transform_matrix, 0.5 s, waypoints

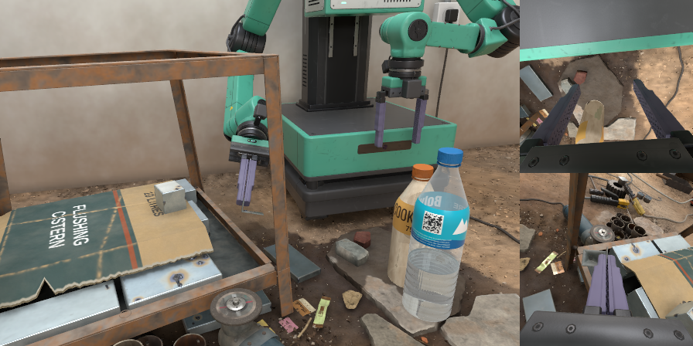R 382 -370 186, 83 -27 -49, -19 -96 20, 1. L 270 -1 235, 0 0 -100, 0 100 0, 80. Camera 993 -455 471, -92 18 -36, 20 98 -3
right matrix: 0.521 -0.194 0.831 0.382 0.074 -0.960 -0.270 -0.370 0.850 0.202 -0.486 0.186; gripper: 0.001
left matrix: -1.000 0.001 -0.002 0.270 0.001 1.000 0.002 -0.001 0.002 0.002 -1.000 0.235; gripper: 0.080

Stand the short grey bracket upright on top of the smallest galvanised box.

right matrix: 0.249 -0.578 0.777 0.316 -0.353 -0.801 -0.484 -0.430 0.902 -0.154 -0.403 0.236; gripper: 0.000
left matrix: -1.000 0.001 -0.001 0.270 0.001 1.000 0.001 -0.001 0.001 0.001 -1.000 0.235
